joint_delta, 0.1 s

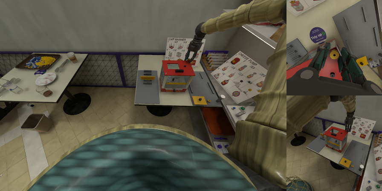R joints 124 28 19 73 -37 -59 -126, 900 -403 257, 0 0 -100, -70 -71 0, 35. Torso joints 678. Base. Camera 123 0 766, 58 1 -81, 1 -100 0

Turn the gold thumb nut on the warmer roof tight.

R490526544504449487288482 B500500500
